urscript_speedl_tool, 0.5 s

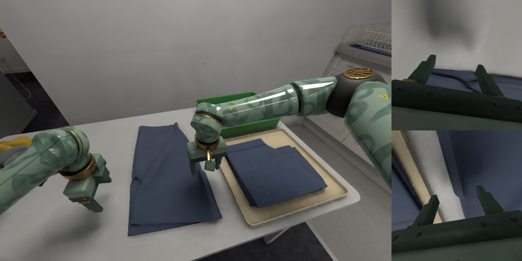R 32 447 305, 0 100 0, -97 0 -26, 74. L -278 446 216, -1 100 1, -13 -1 99, 79. Base. Head -15 42. Camera 526, 0 67 74, 100 0 0

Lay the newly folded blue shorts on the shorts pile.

speedl(in_tool([-0.027, -0.042, -0.033, 0.00, 0.00, 0.00]), a=5) # right
rq_move(63) # right
speedl(in_tool([0.019, 0.072, -0.039, 0.00, 0.00, 0.00]), a=5) # left
rq_move(65) # left
set_base([0.000, 0.000, 0.000])
set_head([0.00, 0.00])
